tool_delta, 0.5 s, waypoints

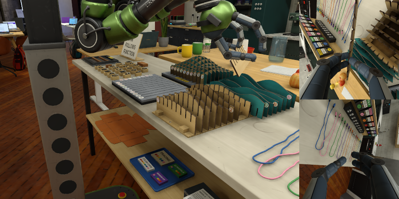R 245 95 551, 74 59 -32, 54 -81 -23, 12, tips 0 -15 145, 12 14 147, -12 14 147. L 303 124 841, 59 75 -29, -64 65 40, 0, tips 0 7 144, 12 -8 146, -12 -8 146. Base. Camera 381, 0 36 93, 100 1 0

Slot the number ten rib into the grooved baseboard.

R500500500500500500501t500500500i500501500m500501500 L528538473490487412500t500477486i500521489m500520490 B500500500
